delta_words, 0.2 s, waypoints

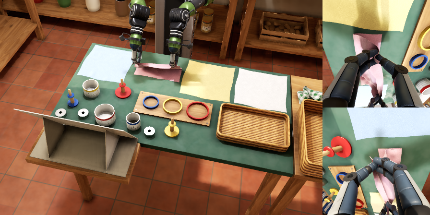R -110 1093 1227, -3 99 -13, 22 14 96, 0, tips 0 -4 144, 12 2 145, -12 4 146. L 74 1096 1209, -3 99 -13, -22 -14 -97, 0, tips 0 4 145, 12 -4 146, -12 -3 146. Base. Camera 1187, 1 76 65, 100 -1 0

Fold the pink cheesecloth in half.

R up 32 tipaway 0t500531478i500477486m500475486 L left 1 up 30 near 4 tipaway 0t500468477i500526484m500526484 B500500500
